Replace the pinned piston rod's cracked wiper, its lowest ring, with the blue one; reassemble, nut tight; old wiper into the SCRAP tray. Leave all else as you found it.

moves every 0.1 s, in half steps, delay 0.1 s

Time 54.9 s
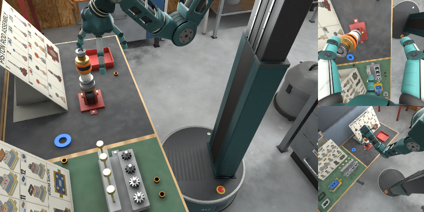C547 R459628432500600500593500463148t500413652i573542653m427542653e522612447

R490500478t500503501
Rt500505502
Rt500506502
Rt500507502
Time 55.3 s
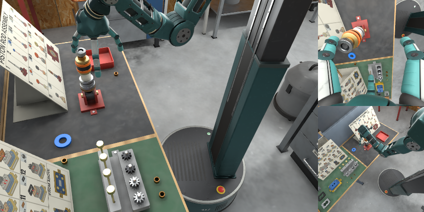C547 R456628428500600500593500463148t500412651i573542653m427542653e520611445

Rt500508503
Rt500509503
Rt500509503
Rt500509503
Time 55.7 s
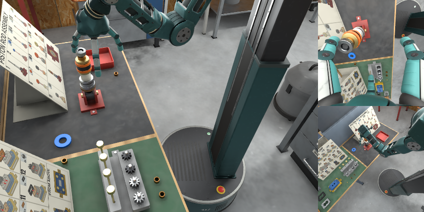C547 R456628429500600500593500463148t500413651i573542653m427542653e520611445

R502500498t500505502i495497500m505497500
R495500503t500503502i491495500m509495500
R479498510i490494500m510494500
R459496518t500502501i491495500m509495500
